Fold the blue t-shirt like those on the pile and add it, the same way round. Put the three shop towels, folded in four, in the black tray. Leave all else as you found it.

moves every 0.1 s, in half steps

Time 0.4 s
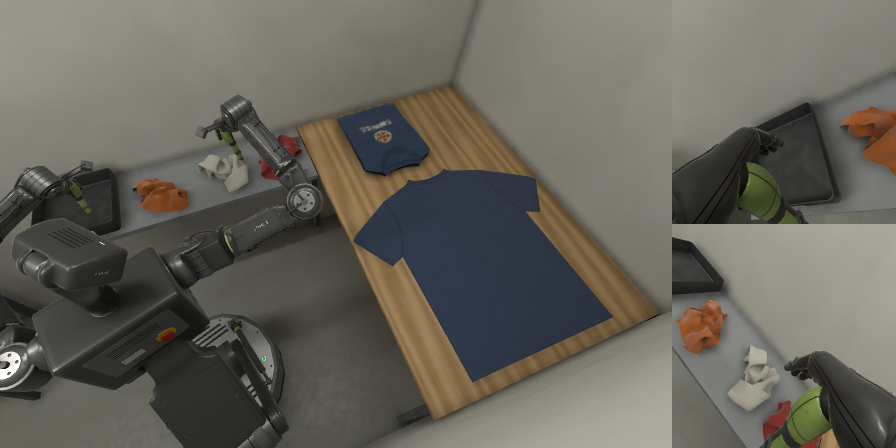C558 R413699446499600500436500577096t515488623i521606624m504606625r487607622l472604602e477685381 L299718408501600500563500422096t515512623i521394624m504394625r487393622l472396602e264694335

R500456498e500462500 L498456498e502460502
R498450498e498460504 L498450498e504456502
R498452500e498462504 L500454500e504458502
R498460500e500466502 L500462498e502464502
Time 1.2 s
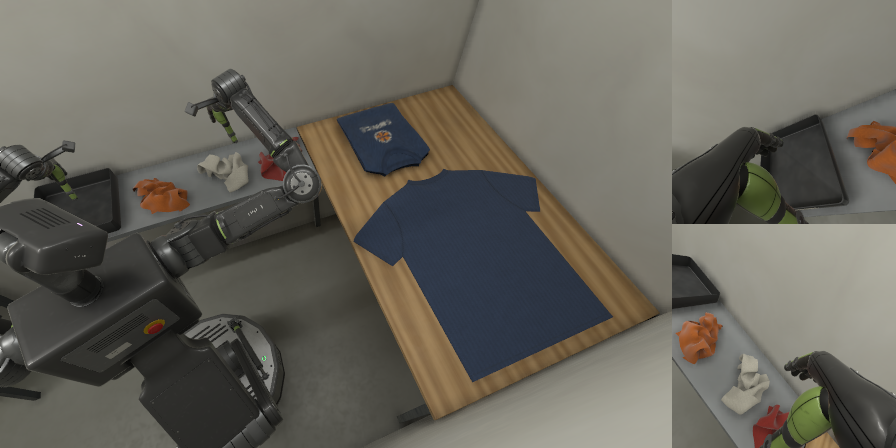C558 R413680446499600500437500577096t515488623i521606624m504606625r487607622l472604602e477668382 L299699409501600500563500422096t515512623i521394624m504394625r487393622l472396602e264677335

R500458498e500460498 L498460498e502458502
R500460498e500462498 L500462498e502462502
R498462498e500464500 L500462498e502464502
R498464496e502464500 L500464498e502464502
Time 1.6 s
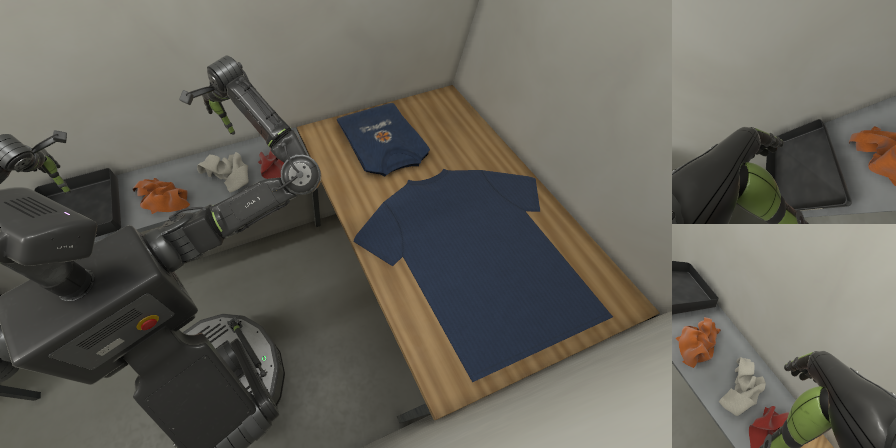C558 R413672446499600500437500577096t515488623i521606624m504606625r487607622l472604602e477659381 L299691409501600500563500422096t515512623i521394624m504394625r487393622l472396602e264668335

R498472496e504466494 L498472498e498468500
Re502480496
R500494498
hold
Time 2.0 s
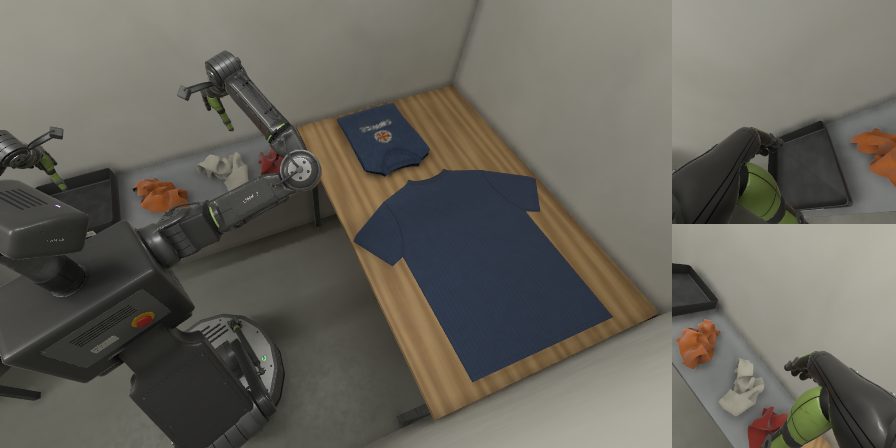C558 R413670446500600500437500577096t515488623i521606624m504606625r487607622l472604602e477655381 L298689409501600500563499422096t515512623i521394624m504394625r487393622l472396602e264664335

hold
hold
L500496496
R496500498
R494506502500500498500
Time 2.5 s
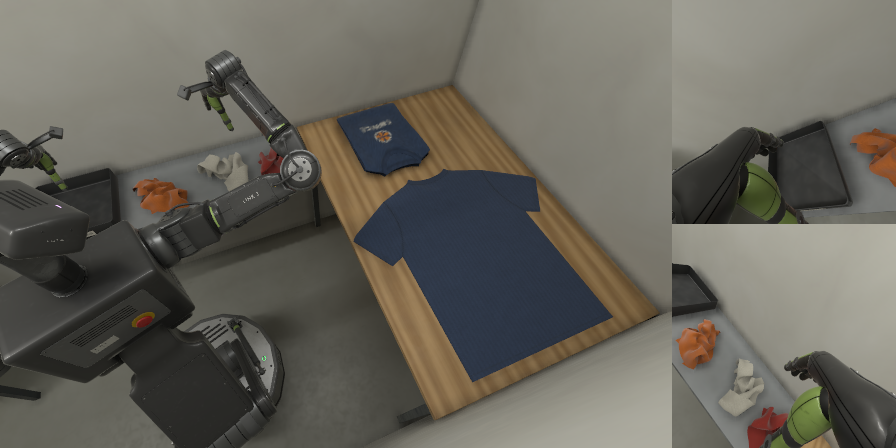C558 R413670446499600500437500577096t515488623i521606624m504606625r487607622l472604602e477655381 L299689409501600500563500422096t515512623i521394624m504394625r487393622l472396602e264664335

R488516507498500498500e495512520
R479524513496498496500e490520535
R471534518496498494500e487528543
R465544520496498494500e481536551
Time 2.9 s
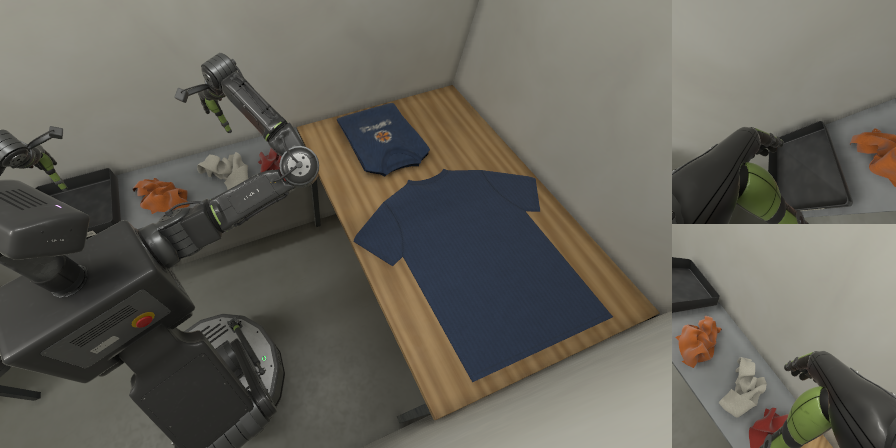C558 R409676449502600497436504577096t515488623i521606624m504606625r487607622l472604602e475659388 L299689409501600500563500422096t515512623i521394624m504394625r487393622l472396602e264664335

R455552521496498494500e477544557
R447558521496498494500e468548562
R437560520498498494500e460552566
R429566518498498494500
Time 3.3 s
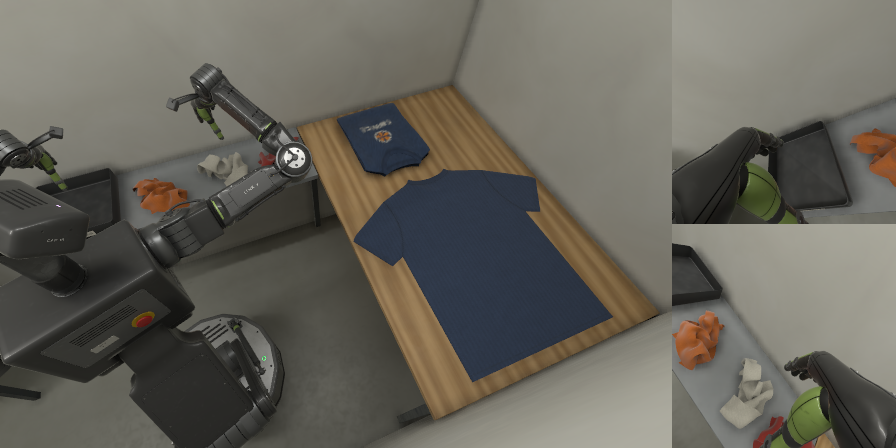C558 R400687454506600495435508576096t515488623i521606624m504606625r487607622l472604602e468669401 L299689409501600500563500422096t515512623i521394624m504394625r487393622l472396602e264664335

R421564515500498494500
R415564509
R410560501502498498500
R406556494e425572548
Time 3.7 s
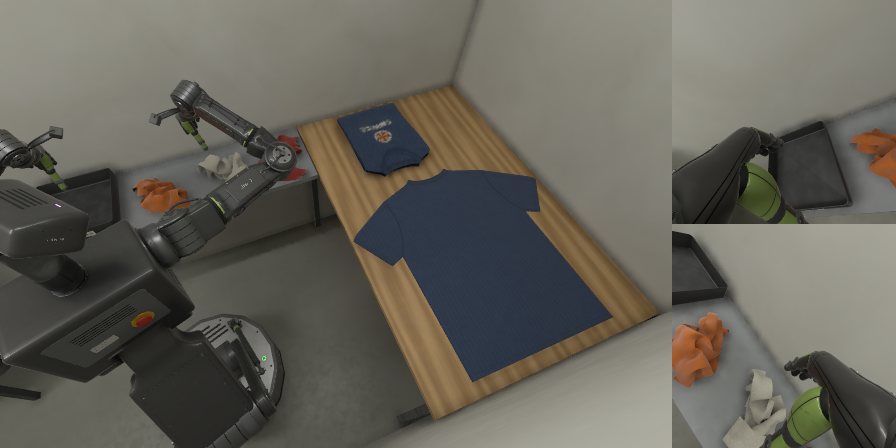C558 R380703457510599495434511574096t515488623i521606624m504606625r487607622l472604602e455683414 L298689409501600500563500422096t515512623i521394624m504394625r487393622l472396602e264664335

R405550488504500500500e417576541
R405546482506502502500e418570531
R407538478506502504500e425562522
R411532473504502506500e423558515
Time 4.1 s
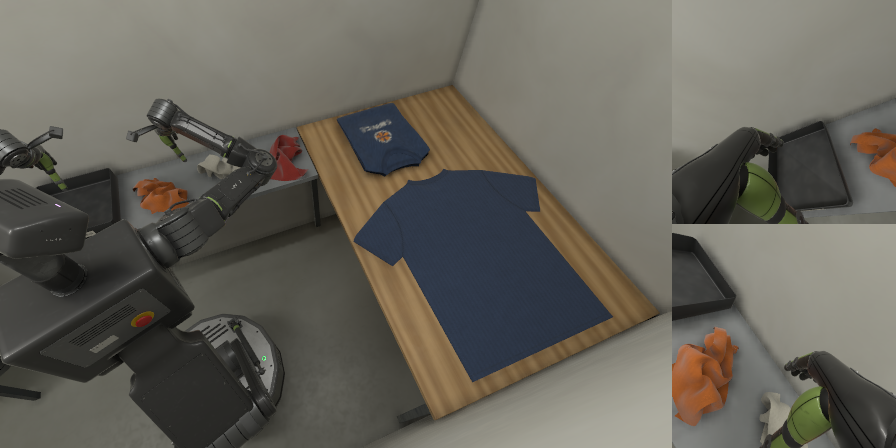C558 R362712455509600497434508575096t515488623i521606624m504606625r487607622l472604602e437698421 L298689409501600500563500422096t515512623i521394624m504394625r487393622l472396602e264664335

R420524471504502508500e427554508
R428518470504502508500e434546502
R440512472504502506500e442538499
R449508475502502506500e452530497
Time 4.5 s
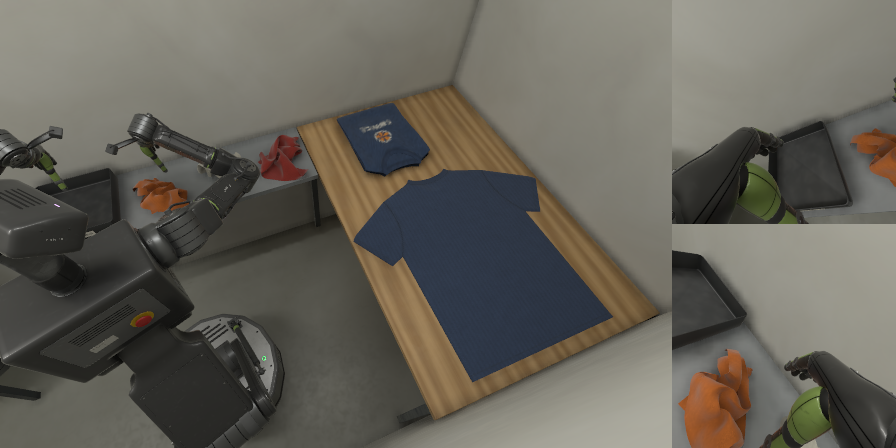C558 R343718448503600499435502576096t515488623i521606624m504606625r487607622l472604602e423708422 L298689409501600500563500422096t515512623i521394624m504394625r487393622l472396602e264664335

R461506478502502506500e464524496
R473502482e474518496
R487500489
R494498496
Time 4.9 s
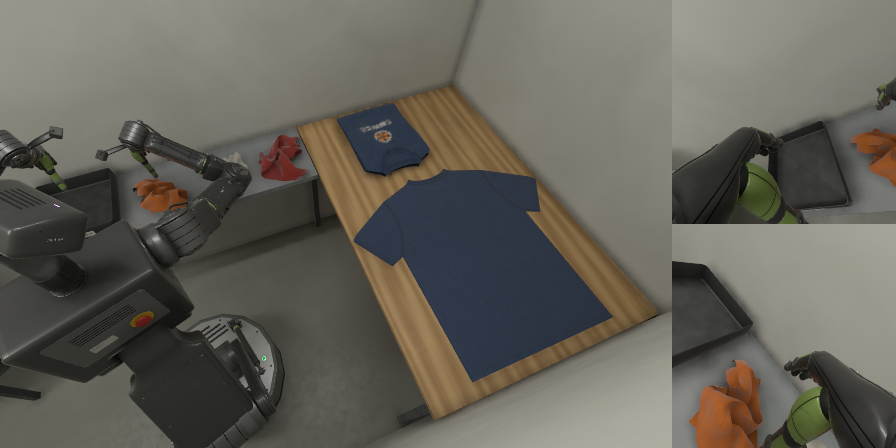C558 R337719445500600500436500577096t515488623i521606624m504606625r487607622l472604602e417712421 L299689409501600500563500422096t515512623i521394624m504394625r487393622l472396602e264664335

hold
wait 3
R500496496
R500494494
hold
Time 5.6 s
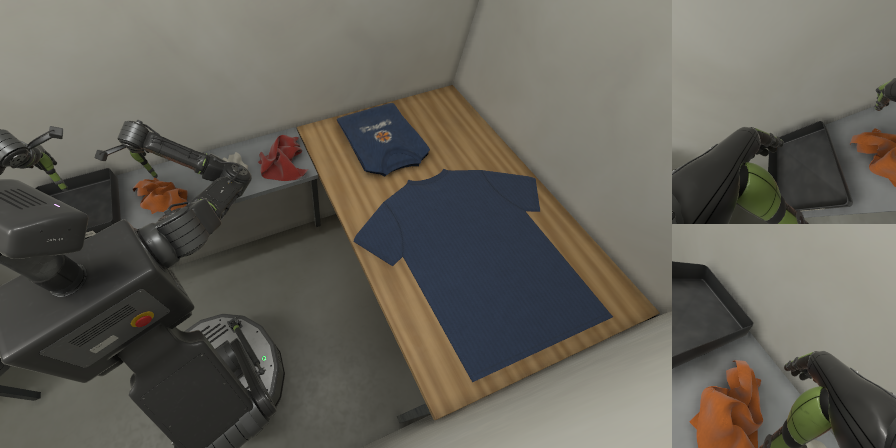C558 R337719445500600500436500577096t515488623i521606624m504606625r487607622l472604602e416712422 L299689409501600500563500422096t515512623i521394624m504394625r487393622l472396602e264664335

hold
hold
B500500497
B501498491
B502496481
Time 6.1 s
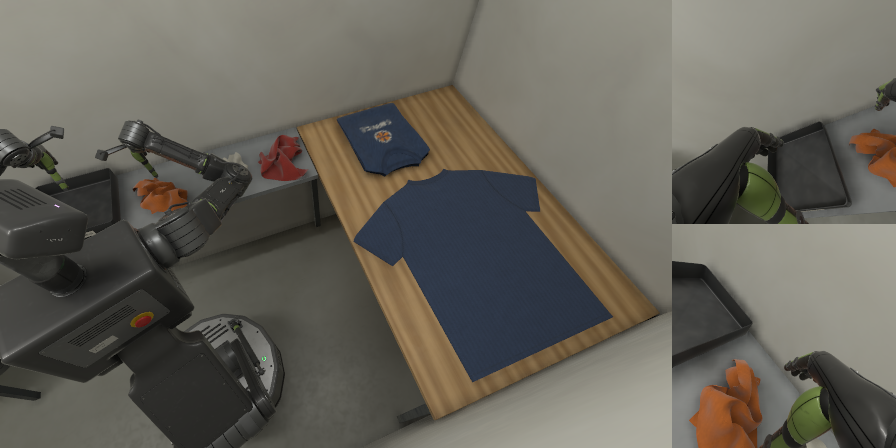C558 R338719445500600500437500577096t515488623i521606624m504606625r487607622l472604602e418712421 L299689409501600500563500422096t515512623i521394624m504394625r487393622l472396602e264664337

B504494471
B505493461
B506491453
B506490446
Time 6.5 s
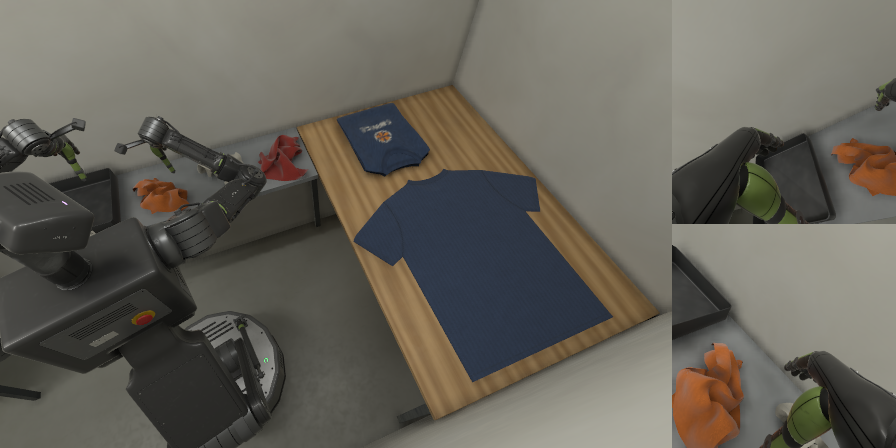C558 R355719452501600500446500584096t515488623i521606624m504606625r487607622l472604602e431712419 L312689420501600500553499415096t515512623i521394624m504394625r487393622l472396602e269664352

B507488439
B507487432
B508486427
B508485424
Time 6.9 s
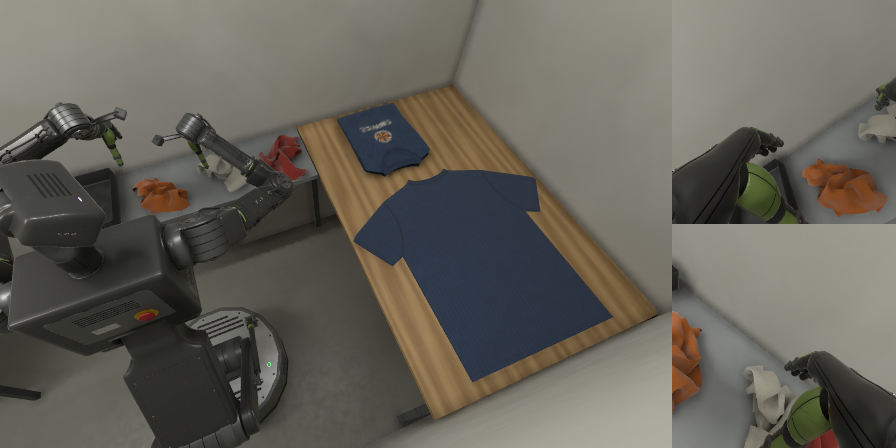C558 R386719457500600500464500593096t515488623i521606624m504606625r487607622l472604602e454712410 L338689435501600500535499406096t515512623i521394624m504394625r487393622l472396602e282664377

B509485421
B509485419
B509484418
B509484419
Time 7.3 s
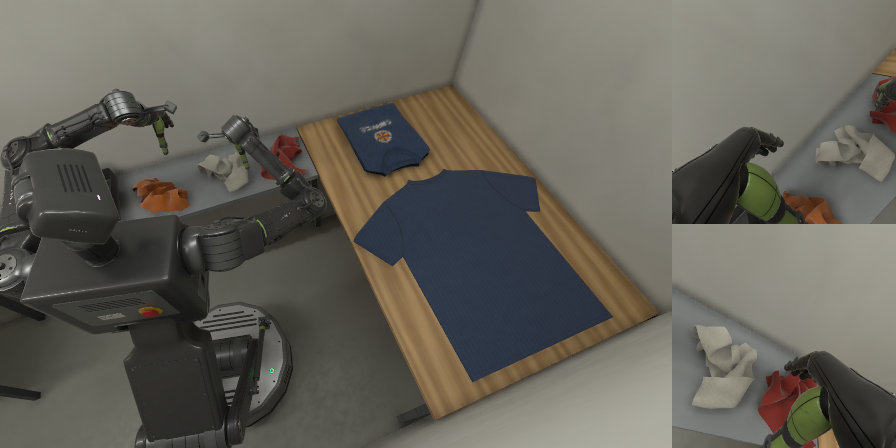C558 R419719457500600500484500599096t515488623i521606624m504606625r487607622l472604602e479712394 L368689446500600499515499401096t515512623i521394624m504394625r487393622l472396602e304664403

B509485422
B508485425
B508486429
B507487434
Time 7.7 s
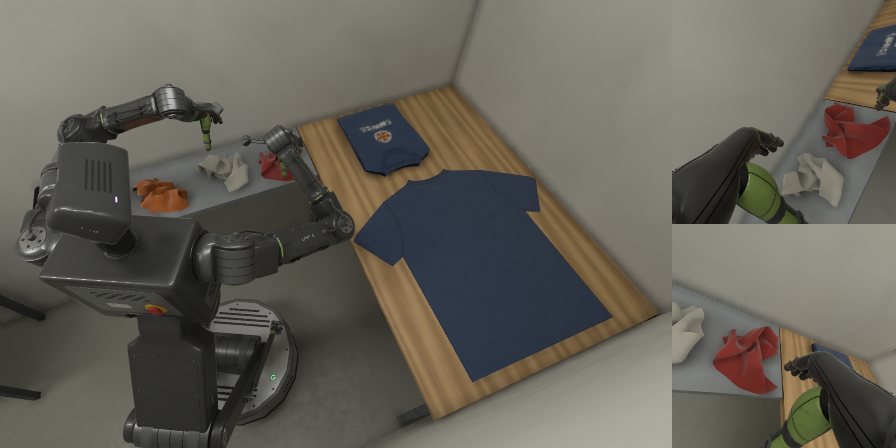C558 R459719447500600500510500600096t515488623i521606624m504606625r487607622l472604602e498712374 L407689449500600499489499401096t515512623i521394624m504394625r487393622l472396602e330664422

B507489440
B506490448
B505492456
B504493464
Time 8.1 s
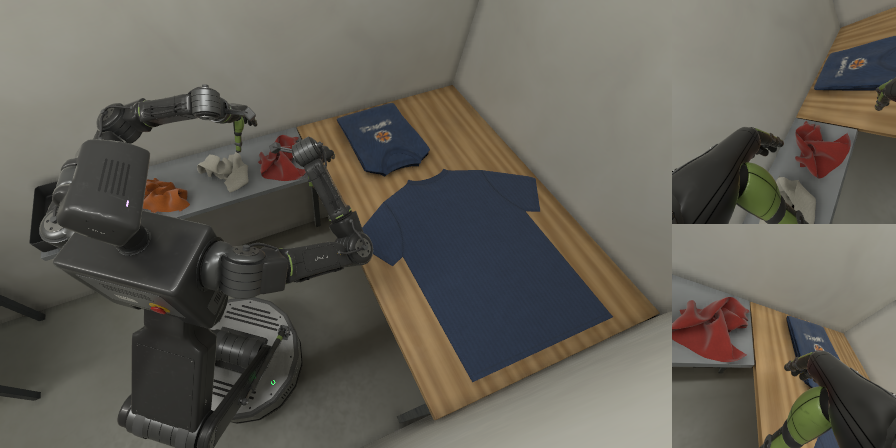C558 R482719436500600500526500597096t515488623i521606624m504606625r487607622l472604602e509712357 L430689446500600499473499404096t515512623i521394624m504394625r487393622l472396602e350664432

B503495473
B502497483
hold
hold
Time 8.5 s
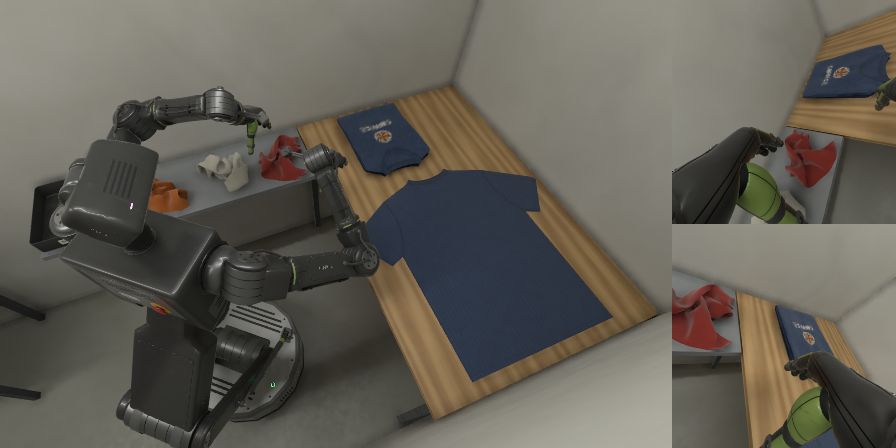C558 R490719431500600500531500595096t515488623i521606624m504606625r487607622l472604602e512712351 L439689444500600499468500405096t515512623i521394624m504394625r487393622l472396602e358664435

hold
hold
hold
hold
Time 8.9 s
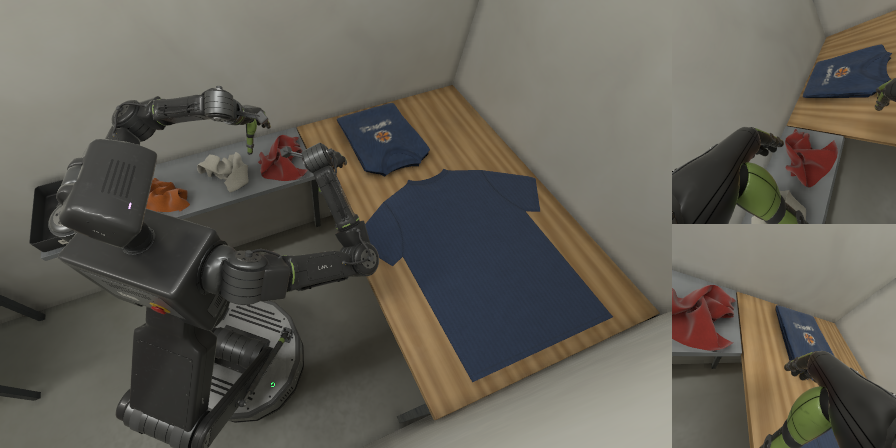C558 R489719431500600500531500595096t515488623i521606624m504606625r487607622l472604602e512712351 L438689444500600499468500405096t515512623i521394624m504394625r487393622l472396602e358664435

B501500496
B503499488
L496498500 B506499479
B508499470
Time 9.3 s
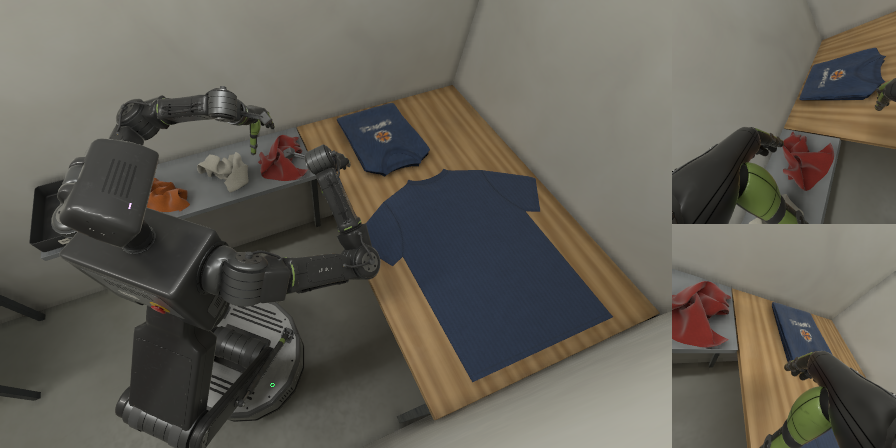C558 R493719429500600500534500594096t515488623i521606624m504606625r487607622l472604602e513712348 L442689444500600499465500406096t515512623i521394624m504394625r487393622l472396602e362664437

B510498461
B512498452
B514497445
B516497439
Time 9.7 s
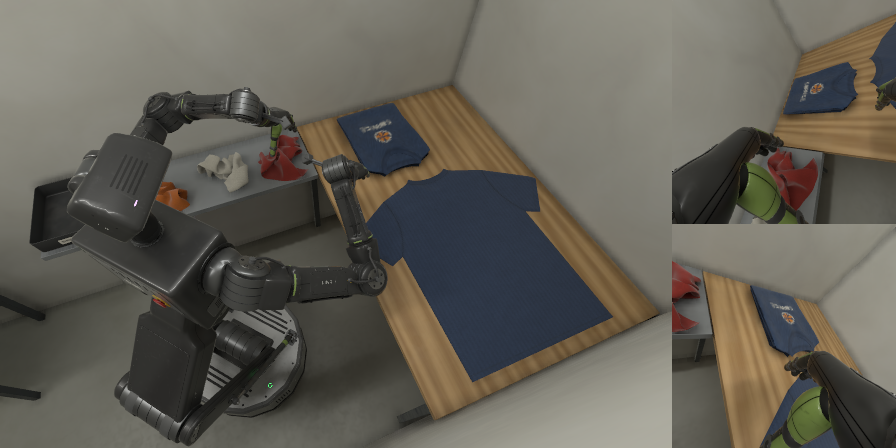C558 R508719418500600500547500588096t515488623i521606624m504606625r487607622l472604602e517712336 L460689440500600499452499412096t515512623i521394624m504394625r487393622l472396602e379664445

B518496433
B519496428
B519496424
B520496421
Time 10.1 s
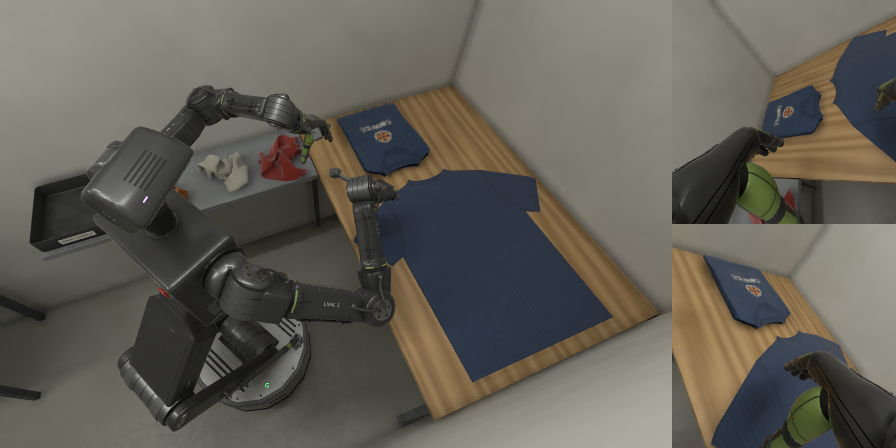C558 R529719399500600500565500576096t515488623i521606624m504606625r487607622l472604602e520712316 L486689430500600499435499424096t515512623i521394624m504394625r487393622l472396602e408664452

B521495419
B521495418
B521495418
B521496419
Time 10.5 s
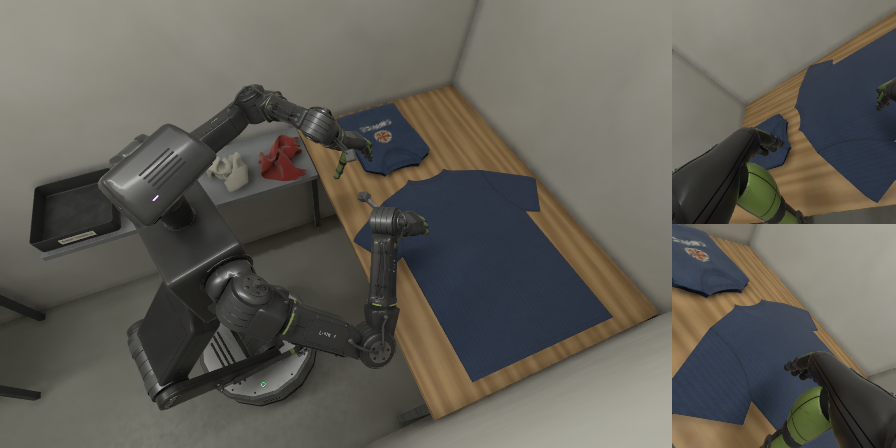C558 R546719371500600500581500558096t515488623i521606624m504606625r487607622l472604602e518712293 L513689412500600499418499442096t515512623i521394624m504394625r487393622l472396602e442664452

B520496422
R496496502 B519496425
B518496430
B517496435
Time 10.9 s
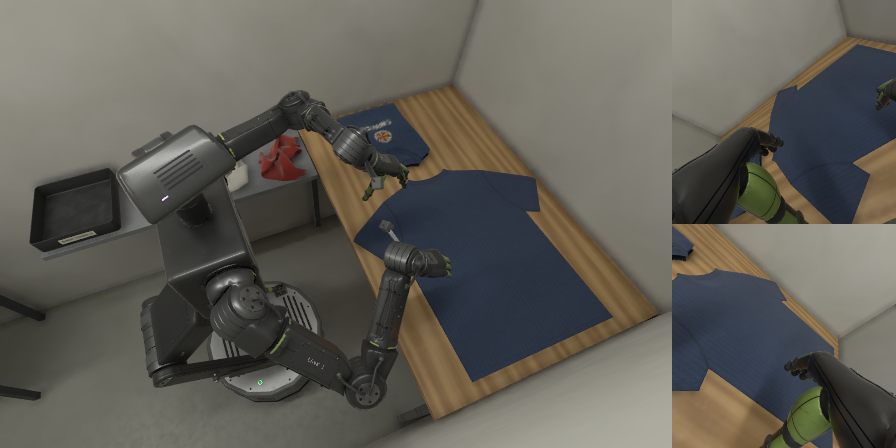C558 R556719342500600500592500539096t515488623i521606624m504606625r487607622l472604602e511712273 L533689390500600499407499462096t515512623i521394624m504394625r487393622l472396602e473664444

B515497441
B513498448
B511498456
B509498464
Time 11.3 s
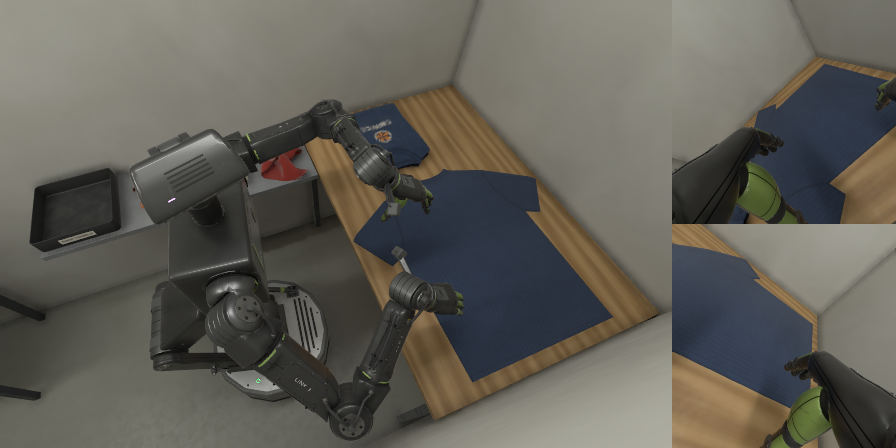C558 R559719321500600500597500523096t515488623i521606624m504606625r487607622l472604602e503712260 L544689372500600500403499478096t515512623i521394624m504394625r487393622l472396602e493664435

B507499473
B505499482
B503500491
hold
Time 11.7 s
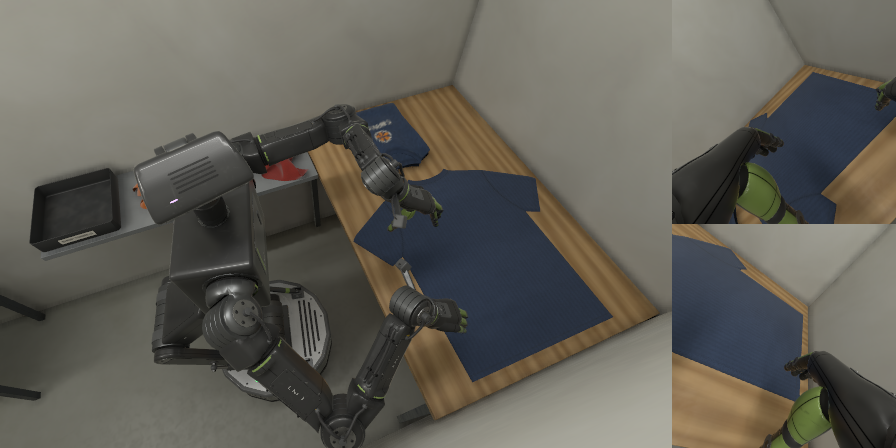C558 R559719313500600500598500517096t515488623i521606624m504606625r487607622l472604602e500712256 L547689364500600500401499484096t515512623i521394624m504394625r487393622l472396602e500664431

hold
hold
hold
hold
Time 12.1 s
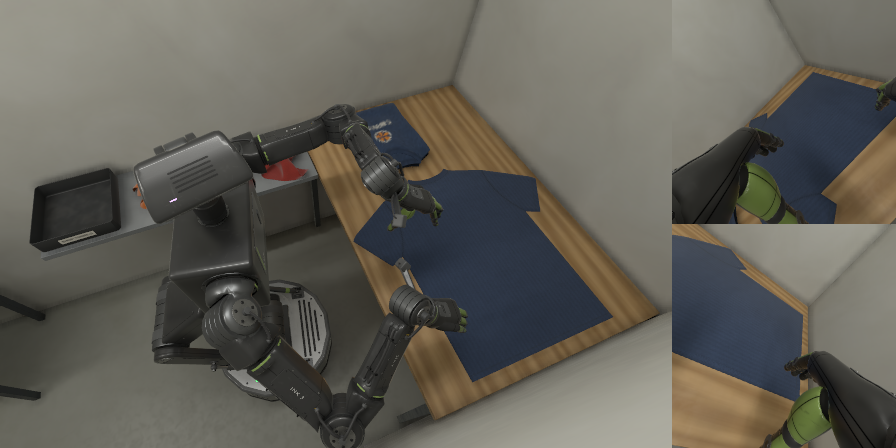C558 R559719314500600500598500517096t515488623i521606624m504606625r487607622l472604602e500712256 L547689365500600499401500484096t515512623i521394624m504394625r487393622l472396602e500664431

Re500508506
Re500528526
Re501544546
Re501550556
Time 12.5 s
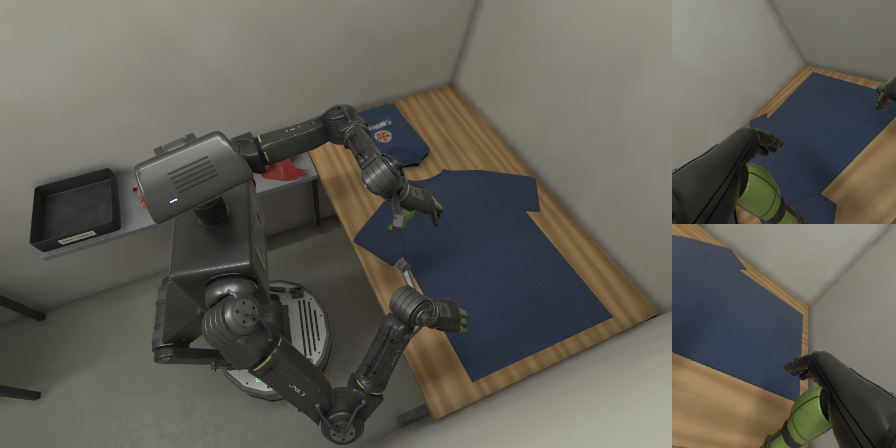C558 R559719313500600500598500517096t515488623i521606624m504606625r487607622l472604602e500717261 L547689365500600500401500484096t515512623i521394624m504394625r487393622l472396602e500664431

Re500548560
Re500544564
R496498504e500538566
Re499526552
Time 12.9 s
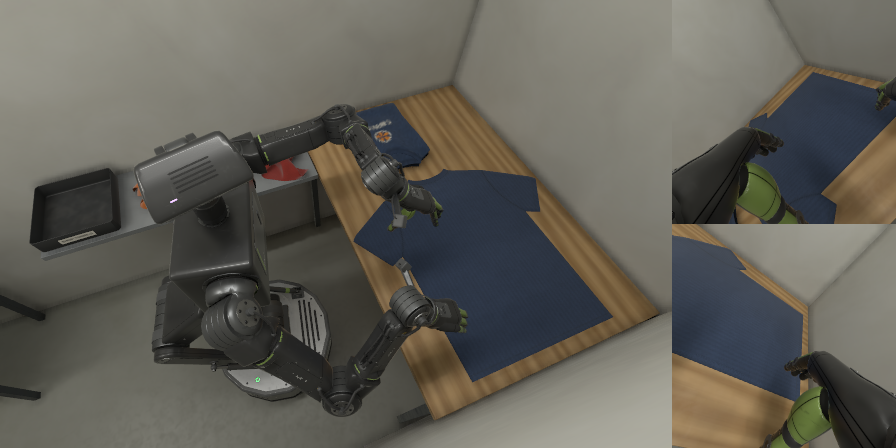C558 R559719314500600500598500517096t515488623i521606624m504606625r487607622l472604602e500727274 L547689365500600499401500484096t515512623i521394624m504394625r487393622l472396602e500664431

R498498502
hold
hold
hold
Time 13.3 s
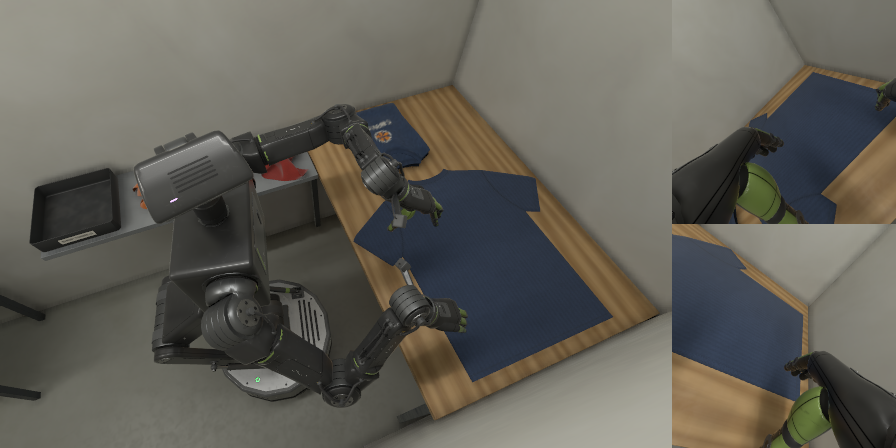C558 R559719313500600500599500517096t515488623i521606624m504606625r487607622l472604602e499728277 L547689365500600499401500484096t515512623i521394624m504394625r487393622l472396602e500664431

R508500496t500502501i500498501m500498500r500498500l500498501e501494488 L491506510500496500500t500498501i500502501m500502500r500502500l500502501e495494512
R519504489t500512501i500488501m500488500r500488500l500491505e502486474 L485518519500494500500t500489501i500512501m500512500r500512500l500509505e491488521
R529508484t500511501m500488500r500488500l500492504e501486476 L478528527500490500500m500512500r500512500l500508504e490498527
R537512480t500513500i500489500m500488500r500489500l501493503 L474536529500488500500t500487500i500511500m500512500r500512500l501507504e488500531
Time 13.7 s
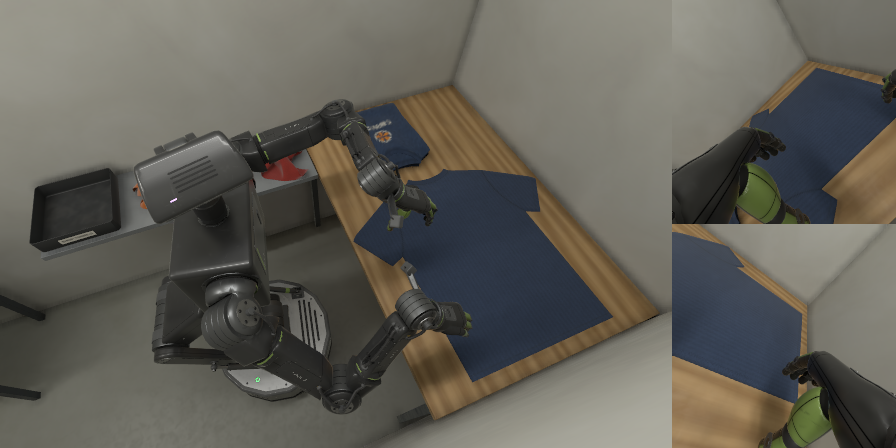C558 R562720312500600499599500517087t515496624i521597626m504598625r488598622l472599605e500726273 L545692367500600500402500481087t515505624i521403626m504402625r488401622l472401605e499663435

R543516477t500512500i500489500m500488500r500488500l501489503 L472544532500486500500t500488500i500511500m500512500r500512500l501511503e486498533
R543520477t500513500i500488500m500488500r500488500l500487502 L470548536500484500500t500487500i500512500m500512500r500512500l500511502e488506529
R543522477t500513500i500489500m500488500r500488500l499490500 L470550534500482500500t500486500i500511500m500512500r500512500l500515501e488502527
R541522476t500511500i500489500m500488500r500488500l499494499 L472552532500482500500t500488500i500511500m500512500r500512500l500511500e488500525
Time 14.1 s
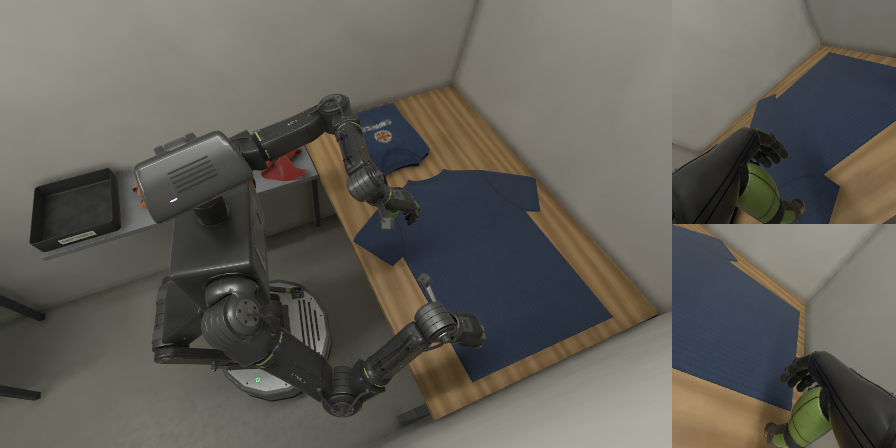C558 R573725306499600499598501517053t515513624i521581626m504581625r488582622l473580610e500725272 L539703375500600500405500468053t515487624i521419626m504419625r488419622l473418609e496663441

R537524478500502500500t500502500i500498500m500499500r500494500 L474554533500484500500t500498500i500502500m500501500r500506500l500504500
R535524480t501513498i500492499m500497499r500495500l500496500 L474556531500484500500t501487498i500508499m500504499r500505500l500502500
R535524482t500503500i500496500m500496500 L474556529500484500500t500497500i500504500m500504500
R531524484t500501500i500498500m500498500 L476554525500484500500t500499500i500502500m500502500l500502500e495516512
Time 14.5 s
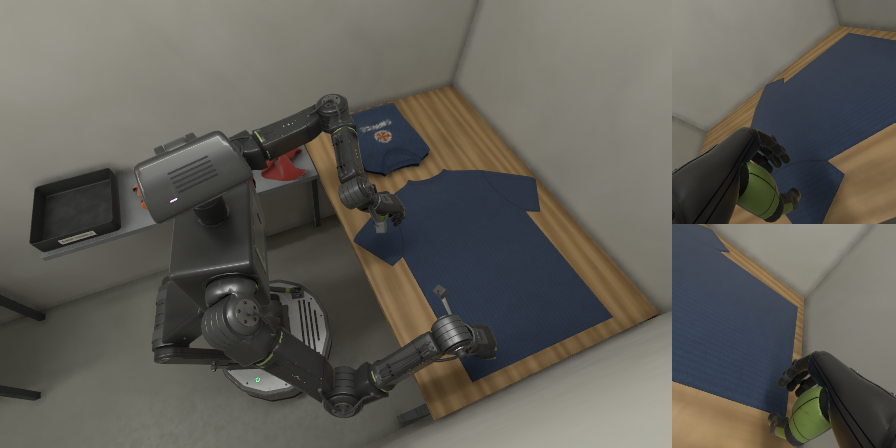C558 R582731301499600500599501517034t516524624i521572625m504575625r488573622l472576609e501724272 L533716381500600499410500456034t516476624i521428625m504426625r488427622l473424609e495668446

R527526486t501512497i500492498m500495499 L478556525502482500500t500489498i500508499m500505500e498504506
R525528485500502498500t500499500i500501500m500499500 L479556523502482500500t500501500i500499500m500501500e500512504
R523528487i500502501 L481556521500484500500i500498500e500524504
R521532489i500504501 L483560521500484500500
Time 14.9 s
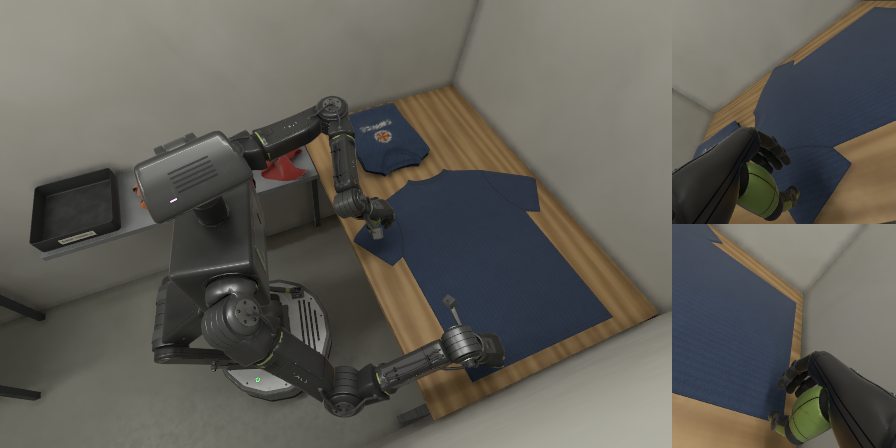C558 R588737298499600500599501516032t515524624i521571625m504572625r488573622l472575609e501724272 L529728386500600500416500445032t515476624i521429625m504428625r488427622l473425609e494671447

R519530489 L485560519500488500500
R517530491 L485560517500492500500
R512530493 L487556515500494500500
R508528494 L489550513500494500500
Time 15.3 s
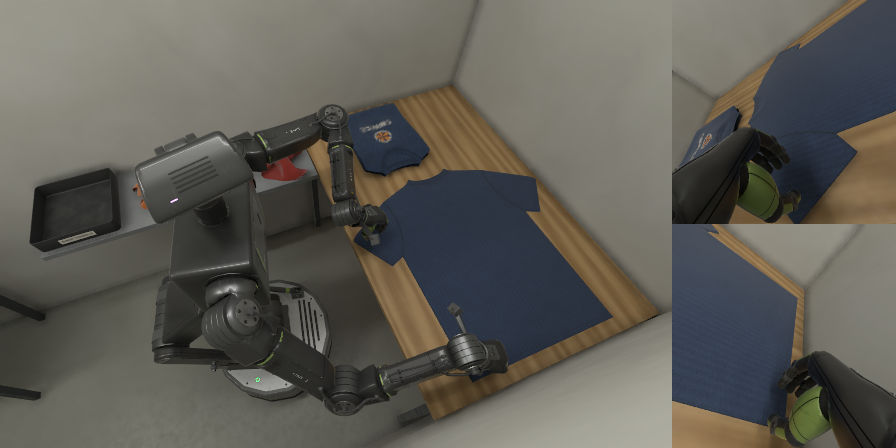C558 R592744296499600500599501516036t515522624i521572625m504573625r488573622l472575609e501724273 L527740389500600500420500440036t515478624i521428625m504428625r488427622l473425609e494679448

R506522496 L491540510
R504516498 L494530506500496500500e500514498
R500508500 L496516504e502502494
Le500500500
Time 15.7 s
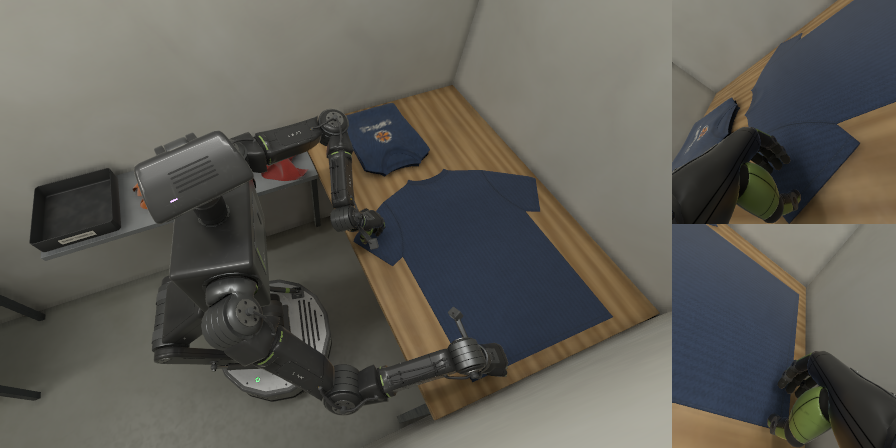C558 R593749295499600499599501516036t515522624i521572625m504573625r488573622l472575609e501725273 L526749390500600500422500437036t515478624i521428625m504428625r488427622l473425609e494683448

hold
hold
hold
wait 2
L496496502
